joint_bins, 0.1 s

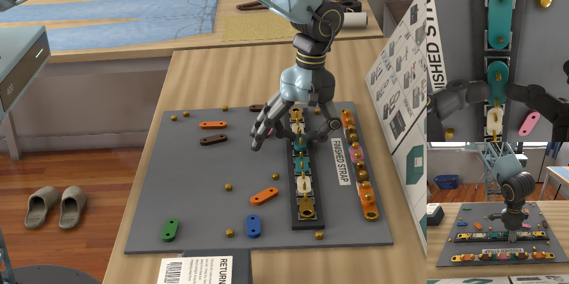R joints 27 62 46 91 -48 58 -145, 754 28 801, -15 0 -99, -99 -1 15, 18, tips 0 -23 158, 30 95 177, 0 19 160, -30 97 176. Torso joints 496. Camera 714 -1305 1512, -10 88 -47, 99 6 -9

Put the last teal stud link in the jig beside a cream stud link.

128 128 128 128 128 128 128 6 128 128 128 128 128 128 128 128 128 128 128 128 128
